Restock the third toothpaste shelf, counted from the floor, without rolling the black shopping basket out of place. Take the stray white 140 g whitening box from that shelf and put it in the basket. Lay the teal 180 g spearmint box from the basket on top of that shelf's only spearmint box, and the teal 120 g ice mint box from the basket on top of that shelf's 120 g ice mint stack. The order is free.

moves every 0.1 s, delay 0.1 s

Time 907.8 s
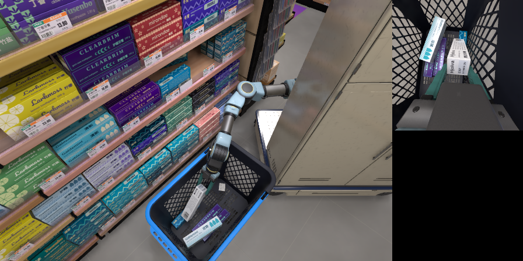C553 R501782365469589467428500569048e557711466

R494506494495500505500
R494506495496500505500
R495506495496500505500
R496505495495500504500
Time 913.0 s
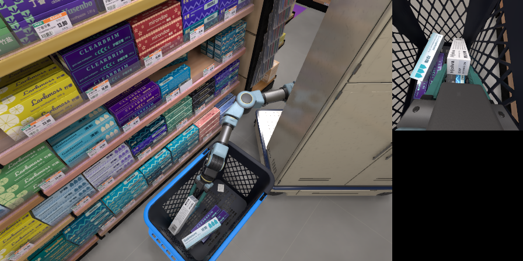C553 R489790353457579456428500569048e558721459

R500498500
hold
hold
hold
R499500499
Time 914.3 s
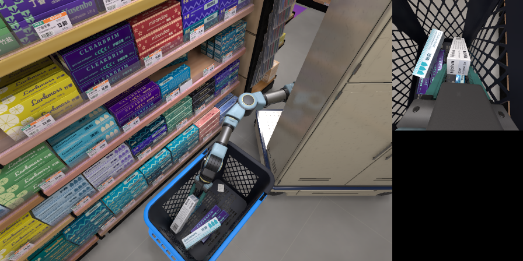C553 R490789354463584461428500570048e559720455

R503494503503500498500
R503494503502500498500
R502494504502500497500
hold
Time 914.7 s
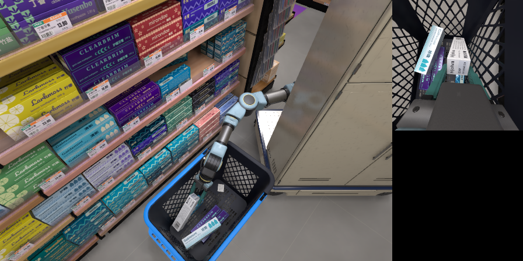C553 R491787355466587465428500570048e559718453

hold
R501498500500500501500
hold
hold
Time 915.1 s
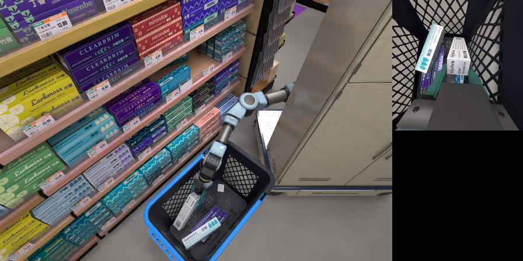C553 R492786356468588467428500570048e560718453

R499500499499502500500
R499501498499504501500
R500502498499505501500
R500501499499505501500
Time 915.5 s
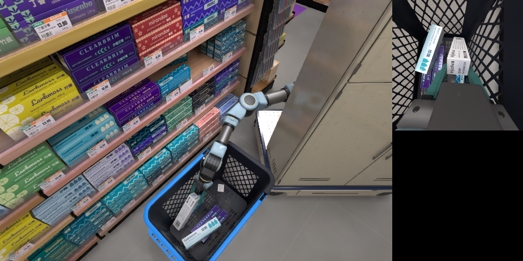C553 R492787356466588467430500572048e560718452

R499501499499505501500
R500500499499505501500
R502499501500504500500
R505497504501504498500
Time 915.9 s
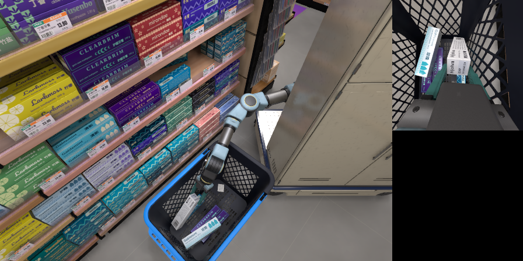C553 R492788355463588469436500577048e560717451

R507496505502504496500e500499499
R509495505503503496500
R509495506503503497500
R509495507503503497500
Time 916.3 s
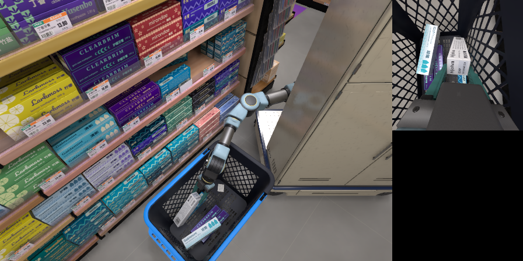C553 R494787357465590474440500580048e560716450

R509494508502503496500
R510494509502502496500
R510494510503502496500
R510494511503502496500
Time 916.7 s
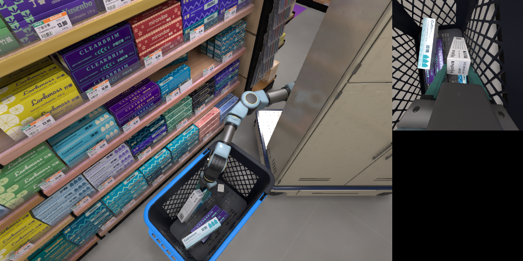C553 R498785360470593479443500582048e560713452

R511494510503501495500
R510495510502501496500
R506496506501501498500
hold
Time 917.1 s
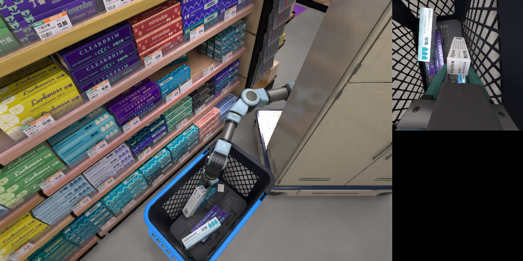C553 R503783365476596484445500584048e560711453

hold
hold
R506498502501499499500
R512497504502498497500e499500504
R515496504502497497500
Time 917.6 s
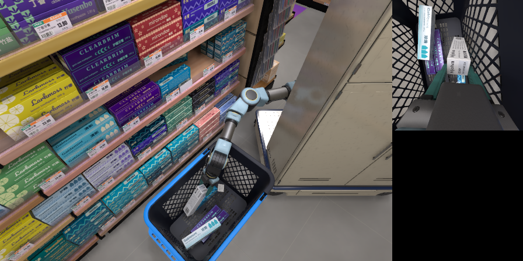C553 R504783366476596485445500584048e560710454

R515497503501496497500
R515497502501496498500
R515497503502496498500
R515496503502496498500
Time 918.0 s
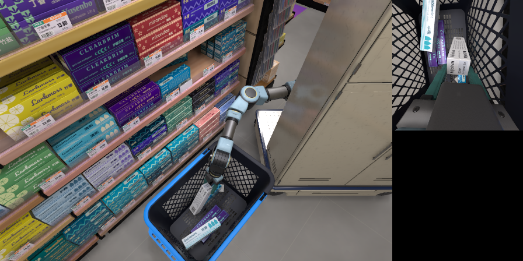C553 R510783367482597486441500581048e559709456

R514496502501497498500
R508497501500498499500
hold
hold
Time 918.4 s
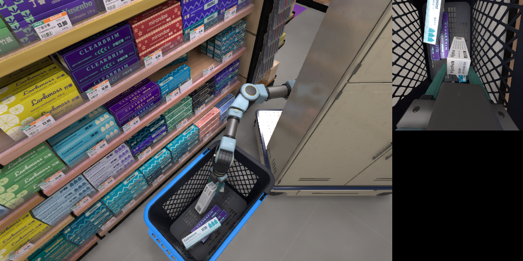C553 R515782368485598488437500578048e559707458

R501499500
hold
hold
R499489498501500499500
